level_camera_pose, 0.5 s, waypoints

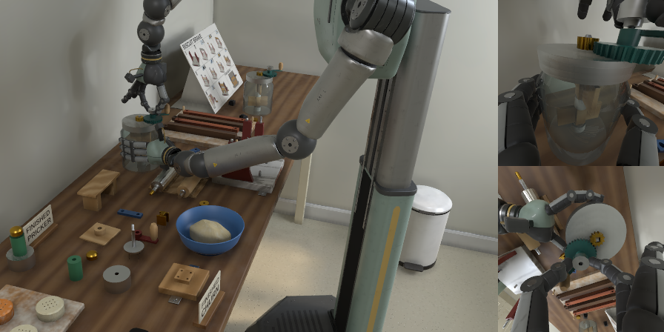R -260 597 1471, -1 100 1, -83 -1 55, 21, tips 0 -21 144, 23 97 134, 0 18 145, -23 101 131. L -294 706 1455, -68 9 72, 73 -1 69, 114, tips 0 67 146, 23 -64 147, 0 -64 147, -23 -64 147. Base. Camera 792, 3 47 88, 100 -6 0
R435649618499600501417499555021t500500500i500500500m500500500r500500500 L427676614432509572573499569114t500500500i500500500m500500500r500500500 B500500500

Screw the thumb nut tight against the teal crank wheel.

R435649618499600501417499555006t500509498i500492506m500486496r500488509 L427676614432509573573499568100t500474504i500515503m500512503r500510502
